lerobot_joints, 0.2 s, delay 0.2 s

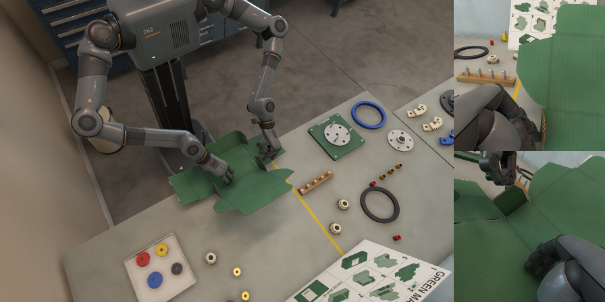R joints 48 49 -82 101 25 -37 65, 556 -43 879, -3 12 -99, 90 44 3, 60, tips 17 10 123, 27 85 125, 6 86 124, -16 86 121. L joints 39 58 -73 99 11 -33 124, 619 128 920, 17 -58 -80, -93 -36 6, 0, tips 23 -44 80, 24 -48 124, 6 -44 75, -13 -40 67. Torso joints 761. Base. Camera 928 -284 1892, -39 27 -88, 55 83 2
{"right_j1.pos": 47.8, "right_j2.pos": 49.0, "right_j3.pos": -81.6, "right_j4.pos": 100.9, "right_j5.pos": 25.3, "right_j6.pos": -37.0, "right_j7.pos": 65.0, "right_grip.pos": 62, "right_thumb_x.pos": 16.8, "right_thumb_y.pos": 9.6, "right_thumb_z.pos": 123.0, "right_index_x.pos": 27.1, "right_index_y.pos": 85.3, "right_index_z.pos": 124.7, "right_middle_x.pos": 5.6, "right_middle_y.pos": 86.3, "right_middle_z.pos": 124.3, "right_ring_x.pos": -16.1, "right_ring_y.pos": 86.0, "right_ring_z.pos": 121.2, "left_j1.pos": 39.2, "left_j2.pos": 57.7, "left_j3.pos": -72.7, "left_j4.pos": 99.2, "left_j5.pos": 10.5, "left_j6.pos": -32.5, "left_j7.pos": 123.7, "left_grip.pos": 0, "left_thumb_x.pos": 23.3, "left_thumb_y.pos": -43.9, "left_thumb_z.pos": 80.4, "left_index_x.pos": 23.5, "left_index_y.pos": -47.7, "left_index_z.pos": 124.0, "left_middle_x.pos": 5.6, "left_middle_y.pos": -43.8, "left_middle_z.pos": 74.9, "left_ring_x.pos": -13.1, "left_ring_y.pos": -40.0, "left_ring_z.pos": 66.7, "t1.pos": 761.3, "forward.pos": 0.0, "left.pos": 0.0, "turn_left.pos": 0.0}

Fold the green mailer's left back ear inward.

{"right_j1.pos": 47.6, "right_j2.pos": 48.3, "right_j3.pos": -82.5, "right_j4.pos": 99.2, "right_j5.pos": 27.0, "right_j6.pos": -36.4, "right_j7.pos": 64.4, "right_grip.pos": 45, "right_thumb_x.pos": 16.7, "right_thumb_y.pos": 12.4, "right_thumb_z.pos": 124.0, "right_index_x.pos": 26.6, "right_index_y.pos": 85.5, "right_index_z.pos": 124.7, "right_middle_x.pos": 5.6, "right_middle_y.pos": 75.3, "right_middle_z.pos": 124.5, "right_ring_x.pos": -16.0, "right_ring_y.pos": 85.4, "right_ring_z.pos": 121.3, "left_j1.pos": 41.0, "left_j2.pos": 44.3, "left_j3.pos": -73.5, "left_j4.pos": 95.7, "left_j5.pos": 6.6, "left_j6.pos": -54.8, "left_j7.pos": 131.3, "left_grip.pos": 0, "left_thumb_x.pos": 23.6, "left_thumb_y.pos": -43.8, "left_thumb_z.pos": 80.2, "left_index_x.pos": 23.5, "left_index_y.pos": -47.3, "left_index_z.pos": 123.3, "left_middle_x.pos": 5.6, "left_middle_y.pos": -43.6, "left_middle_z.pos": 75.6, "left_ring_x.pos": -13.6, "left_ring_y.pos": -39.8, "left_ring_z.pos": 67.4, "t1.pos": 761.8, "forward.pos": 0.0, "left.pos": 0.0, "turn_left.pos": 0.0}
